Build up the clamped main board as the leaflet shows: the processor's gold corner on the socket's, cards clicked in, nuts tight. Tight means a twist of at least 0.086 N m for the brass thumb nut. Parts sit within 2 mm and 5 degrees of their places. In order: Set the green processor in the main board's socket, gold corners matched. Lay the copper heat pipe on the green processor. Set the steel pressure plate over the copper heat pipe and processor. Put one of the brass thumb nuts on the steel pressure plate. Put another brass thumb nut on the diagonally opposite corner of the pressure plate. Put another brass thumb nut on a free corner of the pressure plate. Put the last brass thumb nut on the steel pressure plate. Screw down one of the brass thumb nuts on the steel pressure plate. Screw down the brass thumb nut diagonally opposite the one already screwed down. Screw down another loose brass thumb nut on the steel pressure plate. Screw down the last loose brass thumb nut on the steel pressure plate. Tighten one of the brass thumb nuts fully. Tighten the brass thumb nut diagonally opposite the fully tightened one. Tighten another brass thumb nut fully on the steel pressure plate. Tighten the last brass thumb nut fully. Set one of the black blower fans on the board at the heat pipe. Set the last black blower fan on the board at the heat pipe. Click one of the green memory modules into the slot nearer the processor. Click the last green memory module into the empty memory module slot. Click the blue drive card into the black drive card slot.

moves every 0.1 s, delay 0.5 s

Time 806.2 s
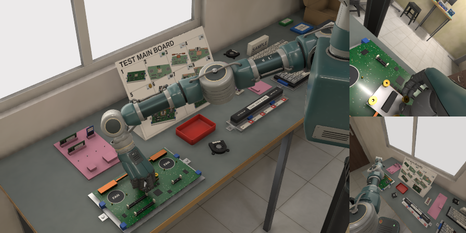C538 R470733466491599508575512434017t515531624i524563625m507563625r490540566l479539560e528661496

R502499499500523500500t500504499i500498499m499499499e499501550
R502499500500536500500t501508497i499497499m499498498r500501498l500500498e504509561
R500498500500546501500t502514495i499496498m499496497r500500497e511512564
R499497500500551502500t503515495i499496498m500495497l501500497
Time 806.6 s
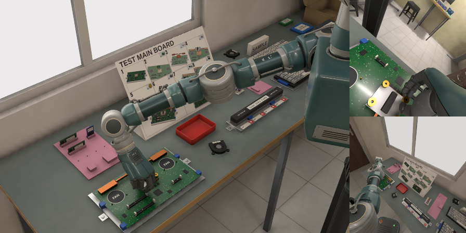C538 R470733466492599508573512432014t515532625i524562626m507560626r490540566l479539560e528661496

R499498500499551501500t502513496i499496498m500491496r500500497
R500498499499547501500t502511497m500490496r500500497l501500497e507487535
R500498499499542501500i499493498m500492497r500500497
R500497499500539501500r500500497l500500498
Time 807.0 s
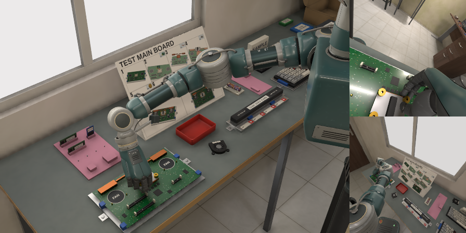C538 R470734467495599511540512409009t514534624i523557625m506559625r490540565l479539559e528661516

R500497500500537500500m499493497r500500497l500500498
R499497500499535500500e501495505
R499497500499535501500m499494497r499501498l500501498e506516506
R498497501500541501500e510534503
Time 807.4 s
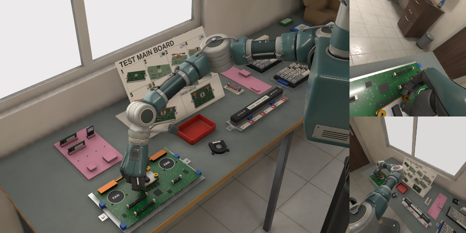C538 R470734467500599511473511404007t515536624i523558625m506558625r491540561l479539555e532661537

R498497502500547501500e507535494
R498497502500537501500t501512496m500497498r500501499l500501499
R498498501501518501500
Ri498493497m500499500r500501499l500501499
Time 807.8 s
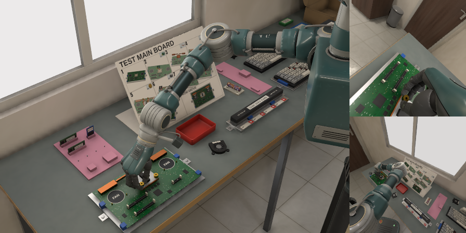C538 R470734467504600508429509430006t515535624i524558625m506556624r491540558l479539553e532653541

hold
R499498501500500500500
R499498500r500502499e496488500
R499499499e491475497
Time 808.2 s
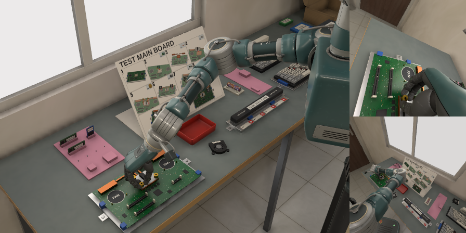C538 R470733467506600504403507476006t515535624i524558625m506555623r490541557l479541552e535665541

Re488464494
R500499499e488462491
Re488461487
R500499499e489461483
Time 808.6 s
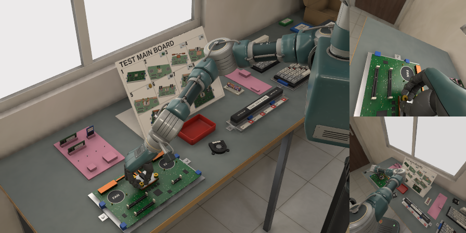C538 R470733467506600504403507478006t515535624i523558625m506555624r490542556l478542551e535666540

R501500499e491463481
R501500499500499499500
hold
R501501499t501509497i499494498m501500500
